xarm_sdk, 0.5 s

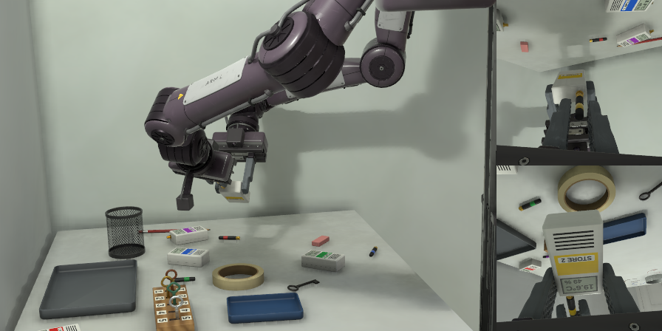R 425 -103 178, 6 71 -70, -100 9 1, 44. L 443 -46 207, -8 -86 -50, 97 -18 15, 17. Base. Camera 146 1340 535, 16 -96 -21, -99 -16 -4
right.set_servo_cartesian([424.6, -103.2, 178.0, 179.5, 45.7, -95.3])
right.set_gripper_position(340)
left.set_servo_cartesian([442.5, -46.3, 206.6, 163.3, 58.5, 65.0])
left.set_gripper_position(131)
base.move(0.0, 0.0, 0.0)

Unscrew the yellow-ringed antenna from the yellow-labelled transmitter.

right.set_servo_cartesian([424.6, -103.3, 178.2, 179.5, 45.7, -95.3])
right.set_gripper_position(263)
left.set_servo_cartesian([442.7, -46.2, 206.7, 121.3, 14.5, 3.3])
base.move(0.0, -0.1, 0.0)
